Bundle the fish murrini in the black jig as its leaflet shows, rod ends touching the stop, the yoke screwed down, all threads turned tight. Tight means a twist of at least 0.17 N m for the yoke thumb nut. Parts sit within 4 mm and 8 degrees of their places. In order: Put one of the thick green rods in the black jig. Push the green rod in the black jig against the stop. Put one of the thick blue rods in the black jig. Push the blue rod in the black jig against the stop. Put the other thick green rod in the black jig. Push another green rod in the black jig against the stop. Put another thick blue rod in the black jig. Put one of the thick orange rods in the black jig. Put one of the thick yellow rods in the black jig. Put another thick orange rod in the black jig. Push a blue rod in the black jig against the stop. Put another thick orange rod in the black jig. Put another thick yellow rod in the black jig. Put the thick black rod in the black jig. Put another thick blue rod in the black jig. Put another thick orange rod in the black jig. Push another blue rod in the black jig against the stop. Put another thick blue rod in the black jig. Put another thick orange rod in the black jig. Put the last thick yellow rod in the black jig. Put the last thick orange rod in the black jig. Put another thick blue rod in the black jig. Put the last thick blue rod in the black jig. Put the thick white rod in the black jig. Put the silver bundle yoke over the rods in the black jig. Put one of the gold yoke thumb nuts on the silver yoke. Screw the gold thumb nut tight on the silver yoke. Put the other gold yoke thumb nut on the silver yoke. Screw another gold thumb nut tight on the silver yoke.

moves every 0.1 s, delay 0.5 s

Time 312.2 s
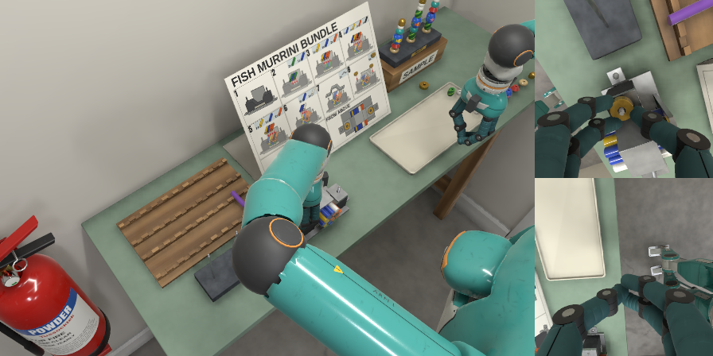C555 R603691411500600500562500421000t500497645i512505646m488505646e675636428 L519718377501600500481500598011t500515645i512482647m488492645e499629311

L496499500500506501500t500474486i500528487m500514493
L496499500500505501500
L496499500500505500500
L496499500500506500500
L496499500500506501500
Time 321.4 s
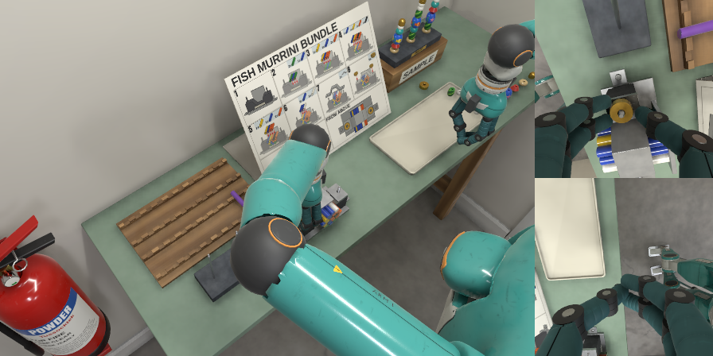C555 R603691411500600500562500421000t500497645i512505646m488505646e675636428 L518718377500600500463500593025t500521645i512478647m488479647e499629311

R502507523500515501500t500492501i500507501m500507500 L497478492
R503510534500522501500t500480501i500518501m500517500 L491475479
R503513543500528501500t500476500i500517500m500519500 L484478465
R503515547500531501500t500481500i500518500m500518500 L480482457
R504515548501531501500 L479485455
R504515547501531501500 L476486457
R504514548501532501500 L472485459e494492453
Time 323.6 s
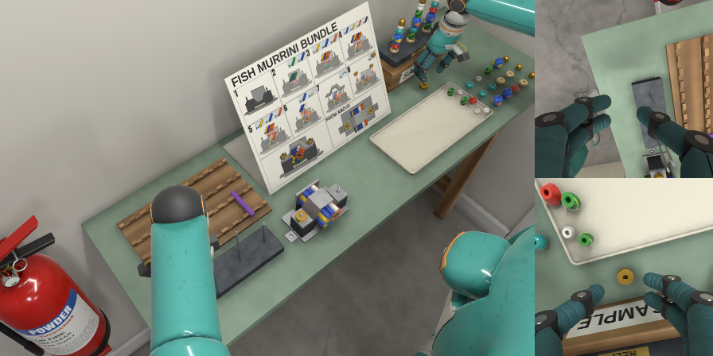C555 R608720490498600506409500458041t500470646i512529647m488529646e661655433 L470693330500600500463500593027t500522645i512478647m488479647e490620258

hold
R499501500
R499503500
R498505499
R498506499
R499506499
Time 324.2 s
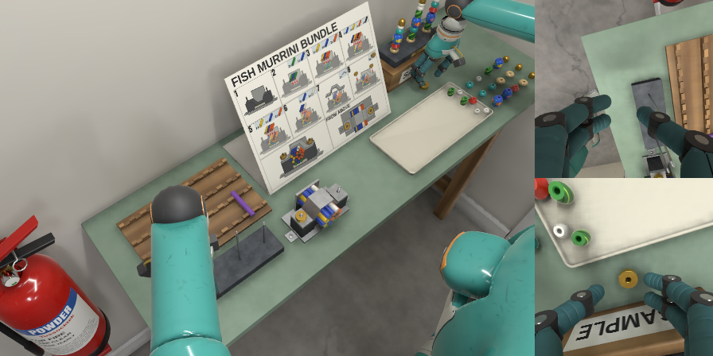C555 R608723490498600507409500459041t500470646i512529647m488529646e661655433 L470693330500600500463500593027t500522645i512478647m488479647e490620258

R500505500
R500505500
R500505500
R500506500
R500506500
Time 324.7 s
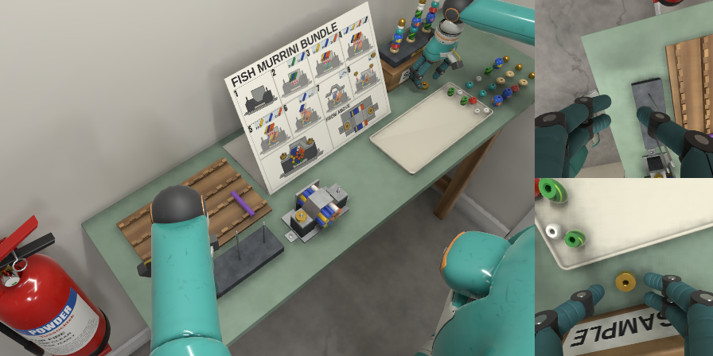C555 R607725490498600506409500459041t500470646i512529647m488529646e660656433 L470693330500600500463500593027t500522645i512478647m488479647e490620258

R500506500
R500505500
R500506500
R500506500
R500500500
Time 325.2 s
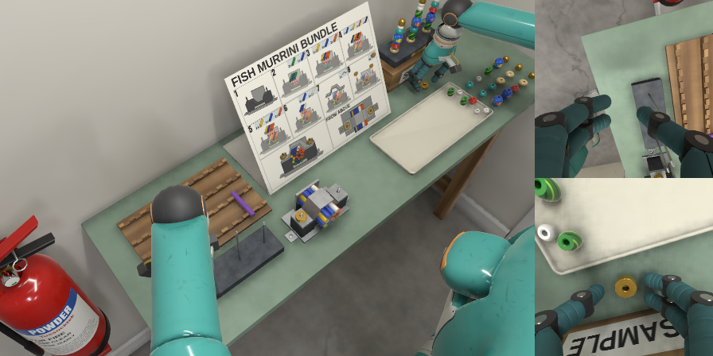C555 R607728490498600507409500459041t500470646i512529647m488529646e660658433 L470693330500600500463500593027t500522645i512478647m488479647e490620258

hold
hold
Ri500501501
hold
hold
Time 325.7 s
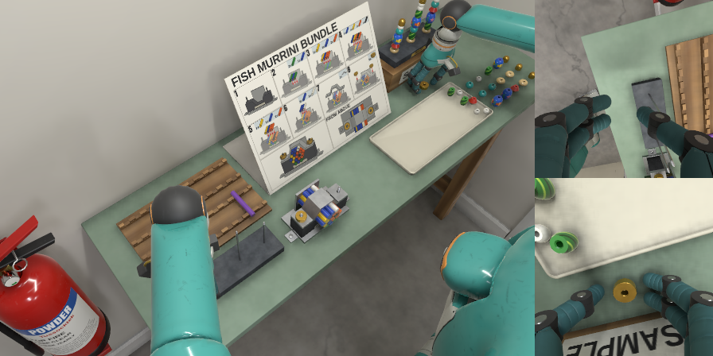C555 R607730490497600506409500459041t500470646i512528646m488529646e659659433 L470693330500600500463500593027t500522645i512478647m488479647e490620258

Rt500505500i500495500m500496500
hold
Rt500505500i500494500m500496500
Rt500505500i500494500m500496500
Rt500505500i500495500m500496500
Rt500505500i500494500m500496500
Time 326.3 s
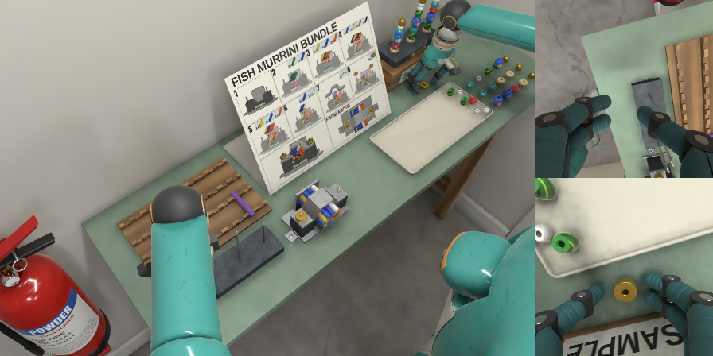C555 R607729490497600506409500459040t500471646i512528647m488528646e660659433 L470693330500600500463500593027t500522645i512478647m488479647e490620258

Rt500505500i500495500m500496500
Rt500505500i500495500m500496500
Rt500505500i500495500m500496500
Rt500501500i500494500m500496500
Rt500499500i500499500m500496501
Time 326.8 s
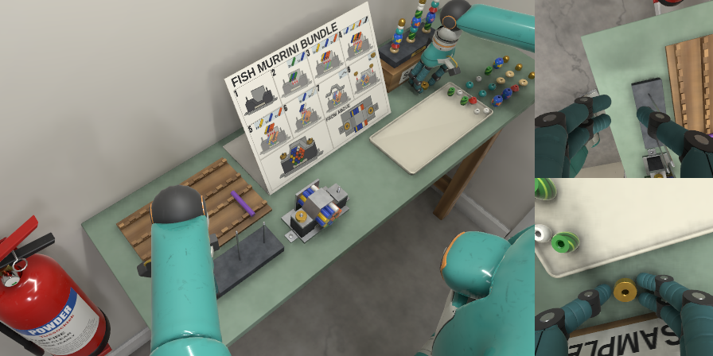C555 R607729490497600507409500459025t500479645i512520647m488522646e660659433 L470693330500600500463500593027t500522645i512478647m488479647e490620258

Rt500503499i500497499m500499500
Rt500510496i500494497m500496498
Rt500516494i500490496m500493497
Rt500517493i500488495m500490496
Rt500515494
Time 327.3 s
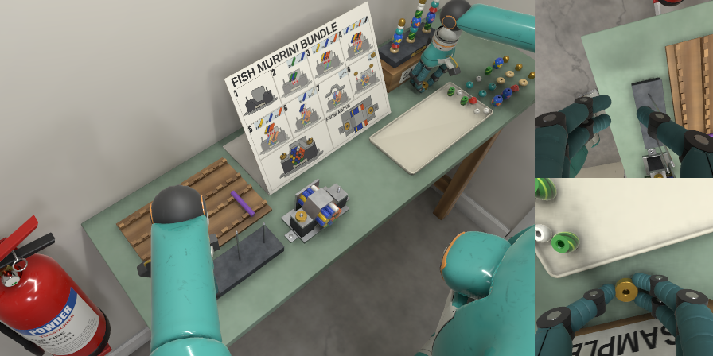C555 R607729490497600506409500459018t500482646i512516647m488517647e660659433 L470693330500600500463500593027t500522645i512478647m488479647e490620258

Ri500487495
hold
hold
R496492496500498500500
R492484489500494500500
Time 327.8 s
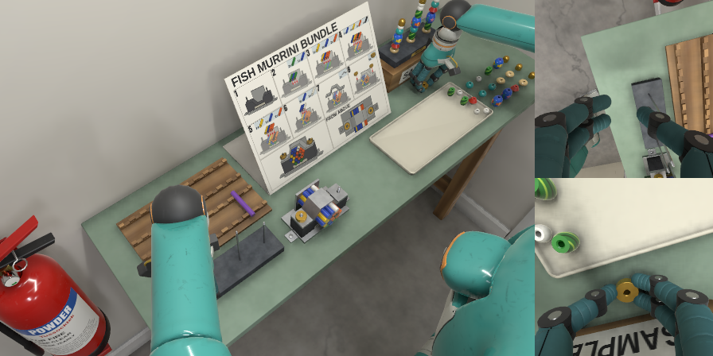C555 R607729490498600507409500459014t500485645i512516647m488517646e660659433 L470693330500600500463500593027t500522645i512478647m488479647e490620258

R484485478500488500500
R476490468500482500500
R471493462500479500500
R470492460499478500500
R470492460499478500500
R470492460499478501500e491497502
R470493460499478501500e488497502
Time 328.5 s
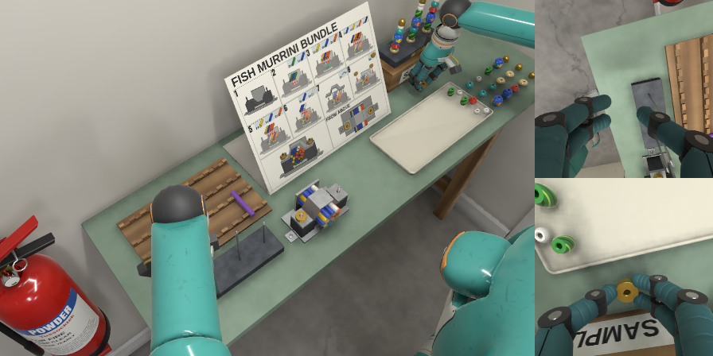C555 R602724483497600507415501447014t500485645i512516647m488517646e662656433 L470693330500600500463500593027t500522645i512478647m488479647e490620258

R470493460499478500500
R471493460500478500500
R471493460500478500500
R470492460499478500500
R470492460499478500500
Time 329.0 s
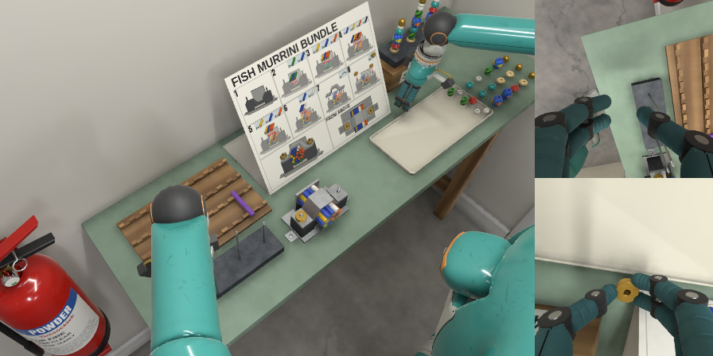C555 R586720461494600504444500417014t500485645i512516647m488517646e658654434 L470693330500600500463500593027t500522645i512478647m488479647e490620258

R470493460500478500500
R470493460500478500500m500489496
R471493460499478500500e467499497
R471492459499478500500
R470492460500478500500
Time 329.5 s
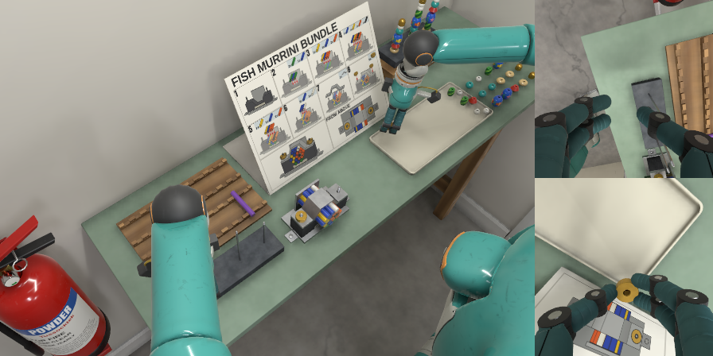C555 R569716438493600501484500401014t500485645i512516647m488517646e646656434 L470693330500600500463500593027t500522645i512478647m488479647e490620258

R470493460500478500500
R471493461500478500500
R473493462500479501500
R478494469500483501500
R483495477500488500500
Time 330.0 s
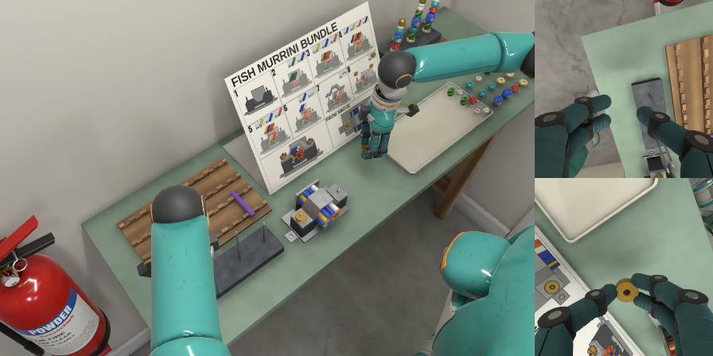C555 R553712416493600498526500404014t500485645i512516647m488517646e627657432 L470693330500600500463500593027t500522645i512478647m488479647e490620258

R491497488500494500500
hold
hold
hold
hold
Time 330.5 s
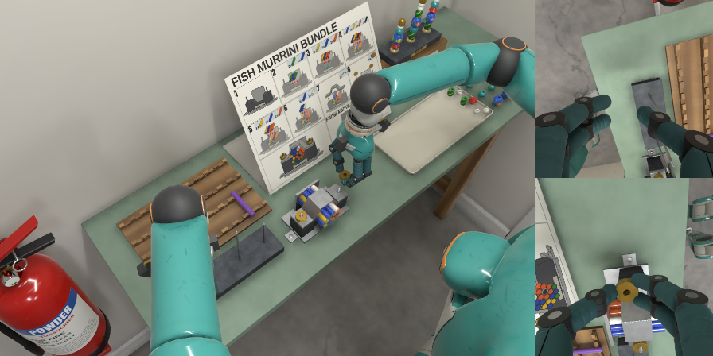C555 R539709397494600496560501420014t500485645i512516647m488517646e610656426 L470693330500600500463500593027t500522645i512478647m488479647e490620258

R501504500
R502508500
hold
R500502500
hold
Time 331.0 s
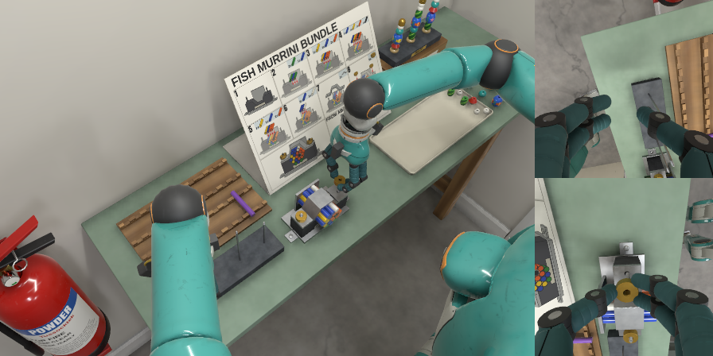C555 R537708395494600496562501422014t500485645i512516647m488517646e609656425 L470693330500600500463500593027t500522645i512478647m488479647e490620258

hold
hold
R500502500
R500504500
R500505500
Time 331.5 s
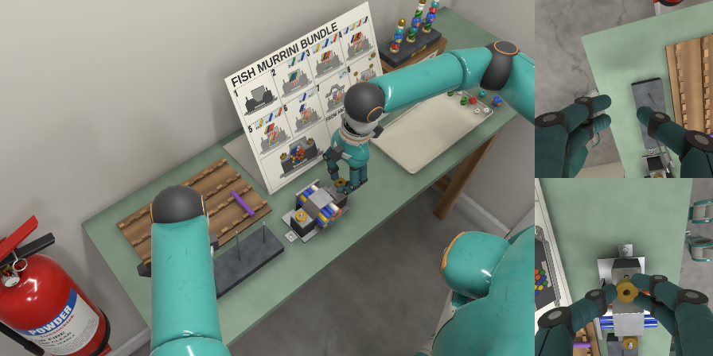C555 R538710395494600496562501422014t500485645i512516647m488517646e610658425 L470693330500600500463500593027t500522645i512478647m488479647e490620258

R500505500
R500506500
R500506500
R500505500
R501505500
hold
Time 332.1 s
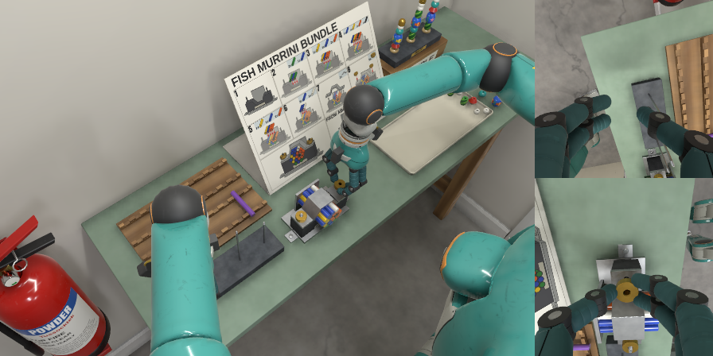C555 R538712395494600496562501422014t500485645i512516647m488517646e610659425 L470693330500600500463500593027t500522645i512478647m488479647e490620258

R500501500
hold
hold
Rt500508497i500493498m500493497
Rt500501500i500499500m500499500
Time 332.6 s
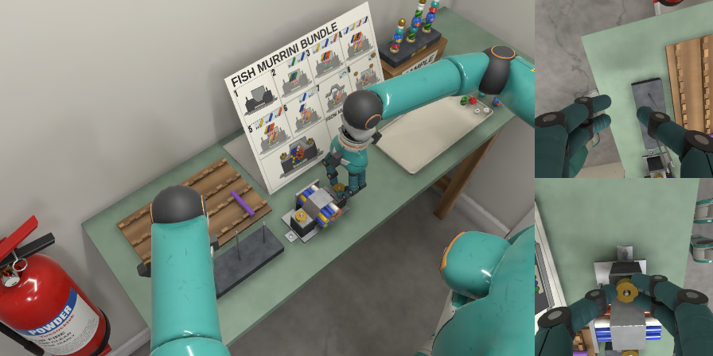C555 R538715395494600496562501422014t500485645i512516646m488517646e610660425 L470693330500600500463500593027t500522645i512478647m488479647e490620258

Rt500499500i500501500m500501500
Rt500498500i500503500m500503500
R500501501t500497500i500504500m500504500
Rt500493500i500506500m500506500
Rt500485500i500514500m500514500
Rt500480500i500519500m500519500
Rm500514500
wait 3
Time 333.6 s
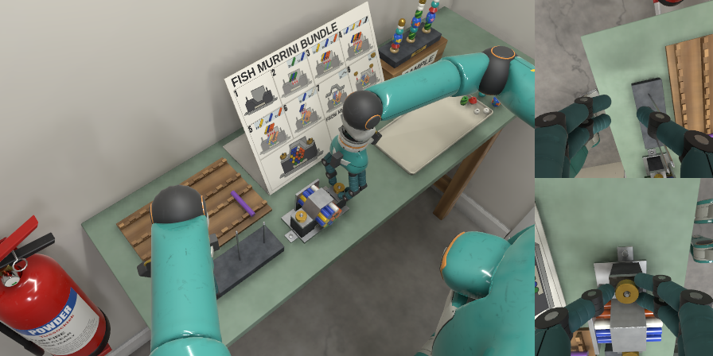C555 R538715395494600496562501422027t500478646i512521647m488523646e610660425 L470693330500600500463500593027t500522645i512478647m488479647e490620258

hold
hold
R500501487502499497500
R501501476504499494500e480494489
R505501480503500495500
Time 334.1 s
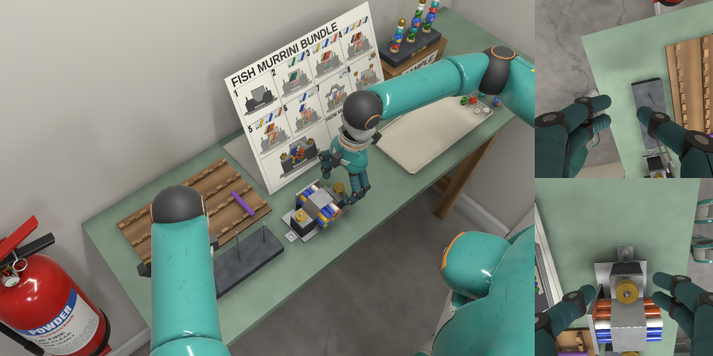C555 R538715395494600496562501422061t500460646i512539647m488538646e610660425 L470693330500600500463500593027t500522645i512478647m488479647e490620258

R510500491
R513501500
R512500505
R513500504
R513500500t500507499
R512500495t500509499
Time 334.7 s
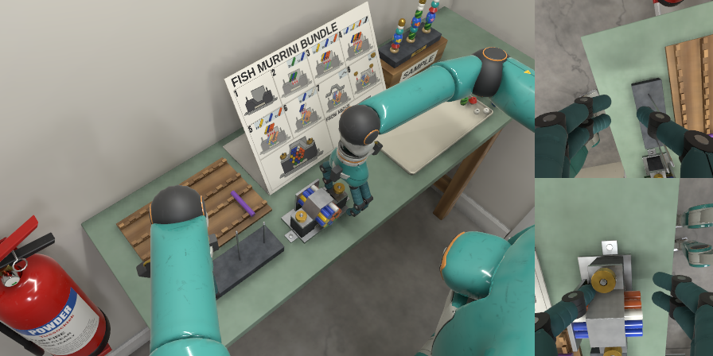C555 R540716387500600500563500422062t500459646i512539647m488538646e606659423 L470693330500600500463500593027t500522645i512478647m488479647e490620258

R511500491t500511499
R510500487t500514499
R509500486t500515499
R510500493t500516499
R510499506500498500500
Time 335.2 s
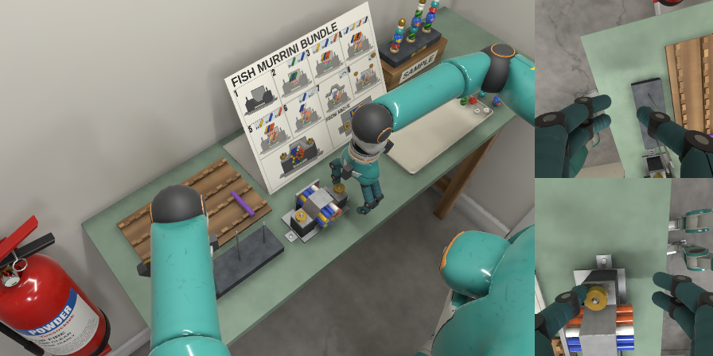C555 R546716389500600500562501422070t500452645i512539647m488538646e610659425 L470693330500600500463500593027t500522645i512478647m488479647e490620258

R501500520t500497501
R487500526t500493501
R474500516
R467500501
R474500488
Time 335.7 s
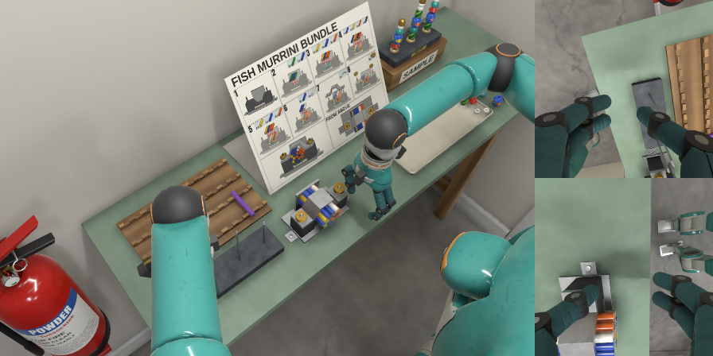C555 R552716387500600500563500422054t500467644i512539647m488538646e614659427 L470693330500600500463500593027t500522645i512478647m488479647e490620258

R487500481
R500500484
R509500492
R512500501
R512500505
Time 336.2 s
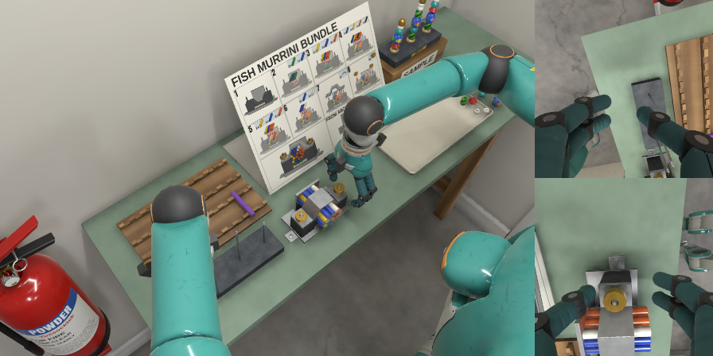C555 R539716392501600500563499422061t500460645i512539647m488538646e607659423 L470693330500600500463500593027t500522645i512478647m488479647e490620258

R513501503t500504500
R514501500t500506500
R513500495t500508500
R511500491t500511500
R509500487t500513499
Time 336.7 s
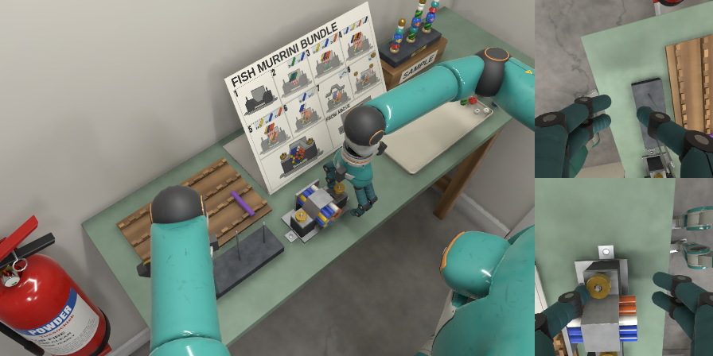C555 R542716388500600500563500423067t500455645i512539647m488538646e608659424 L470693330500600500463500593027t500522645i512478647m488479647e490620258

R508500485t500515499
R510500492t500515499e506497503
R510499505t500510499
R501499520t500499500
R487501525t500494501
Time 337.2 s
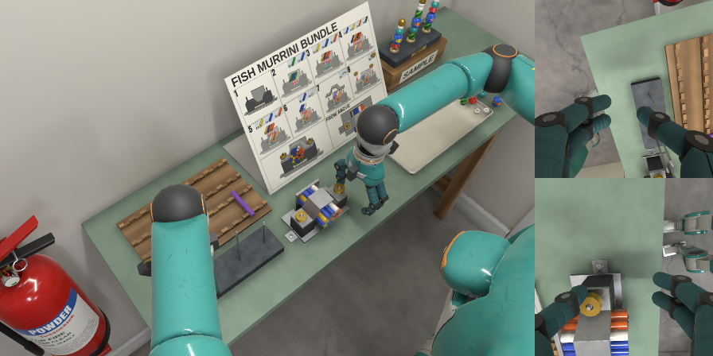C555 R548716388500600501562501421069t500453646i512539647m488538646e611660426 L470693330500600500463500593027t500522645i512478647m488479647e490620258

R474501516t500493501
R467500501
R475500488
R487500481
R500500485
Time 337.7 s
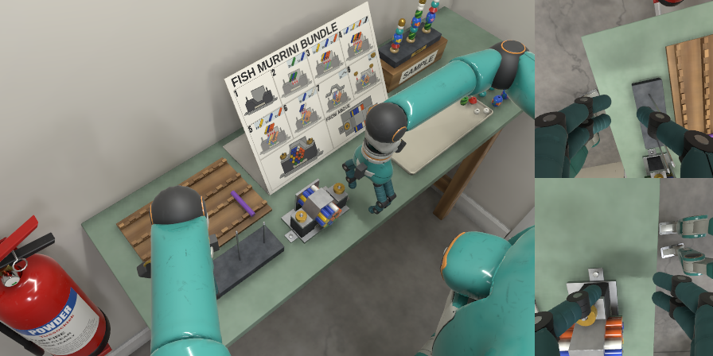C555 R549716393500600500563500422057t500464645i512539647m488538646e615659427 L470693330500600500463500593027t500522645i512478647m488479647e490620258

R509500492
R512500500
R511500505
R513500504
R514500500t500506500
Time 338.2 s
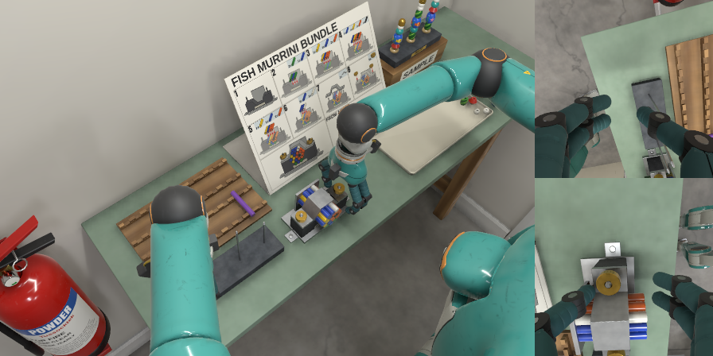C555 R539716388500600500563500422061t500460646i512539647m488538646e605659422 L470693330500600500463500593027t500522645i512478647m488479647e490620258

R513500495t500508499
R511500491t500511499
R509500487t500514499
R509500486t500516499
R511500492t500517499
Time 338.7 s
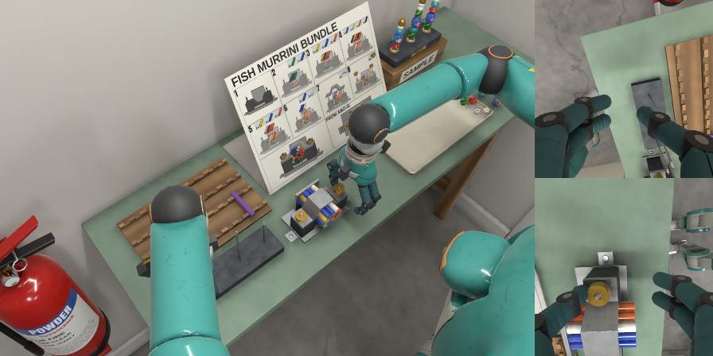C555 R544716389500600501563501422069t500452646i512539647m488538646e610659425 L470693330500600500463500593027t500522645i512478647m488479647e490620258

R510499505
R500500520t500498501
R487501525t500493501
R474500516
R468499503
